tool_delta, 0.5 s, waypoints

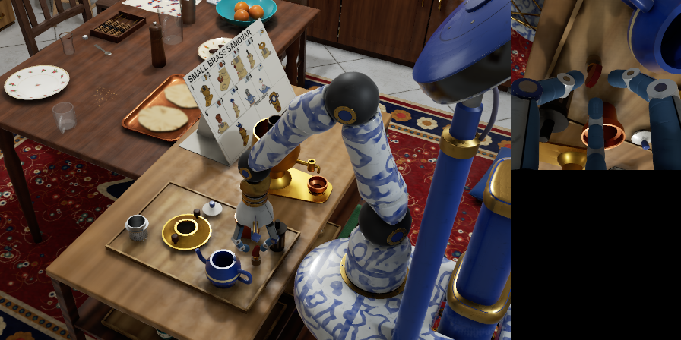R 3 1133 1037, 0 100 0, -88 0 47, 31, tips 0 -23 146, 20 12 146, -21 12 146. Base. Camera 1209, 0 65 76, 100 0 0

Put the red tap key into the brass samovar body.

R501500515500500500491t500504500i496498500m504498500 B500500500
